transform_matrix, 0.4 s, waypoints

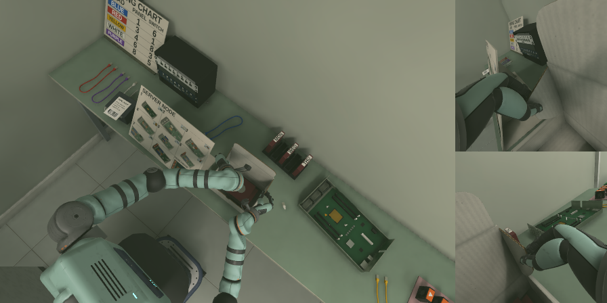R 598 -121 1028, 74 49 -47, 55 -83 -1, 0, tips 14 34 105, 17 45 106, 4 44 104. L 584 100 1032, 39 2 -92, -11 -99 -7, 0, tips 15 -34 104, 18 -45 105, 3 -41 103. Base. Camera 197 -113 2149, 35 19 -92, 67 -73 10
right matrix: 0.394 0.551 0.735 0.598 0.254 -0.834 0.489 -0.121 0.883 -0.006 -0.469 1.028; gripper: 0.000; thumb: 0.014 0.034 0.105; index: 0.017 0.045 0.106; middle: 0.004 0.044 0.104
left matrix: 0.912 -0.109 0.395 0.584 -0.127 -0.992 0.019 0.100 0.390 -0.067 -0.919 1.032; gripper: 0.000; thumb: 0.015 -0.034 0.104; index: 0.018 -0.045 0.105; middle: 0.003 -0.041 0.103
base: 0.000 0.000 0.000

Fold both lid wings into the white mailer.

right matrix: 0.392 0.559 0.731 0.577 0.257 -0.829 0.497 -0.115 0.883 -0.007 -0.469 1.011; thumb: 0.016 0.058 0.093; index: 0.017 0.029 0.098; middle: 0.004 0.040 0.102
left matrix: 0.774 -0.051 0.631 0.562 -0.030 -0.999 -0.044 0.094 0.633 0.015 -0.774 1.014; thumb: 0.014 -0.053 0.095; index: 0.016 -0.027 0.096; middle: 0.003 -0.039 0.102
